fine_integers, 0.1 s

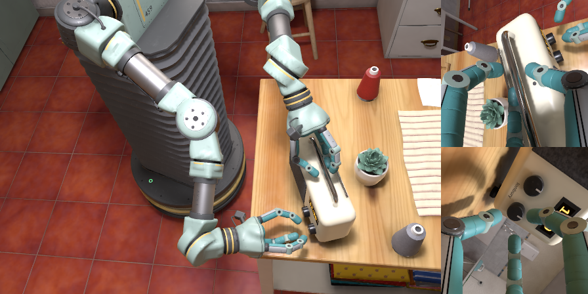R 656 -394 62, 78 56 -26, 21 16 97, 35, tips 0 -26 146, 22 12 147, -22 12 147. L 672 -270 184, 58 -47 -67, -73 -66 -16, 31, tips 0 23 147, 20 -12 147, -21 -12 147. Camera 723 -705 965, -32 43 -84, 90 42 -12
65572,-39436,6238,9645,18979,14455,3487,0,-2585,14634,2191,1250,14687,-2193,1249,14688,67189,-26975,18387,24308,-11899,11801,3121,0,2342,14659,2030,-1175,14659,-2075,-1194,14669

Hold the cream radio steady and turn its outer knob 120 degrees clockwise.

65547,-39450,6237,9648,18978,14453,3538,0,-2580,14637,2228,1259,14698,-2229,1258,14699,66999,-26541,17867,24980,-10358,11022,3122,0,2316,14661,2061,-1219,14619,-2105,-1219,14679
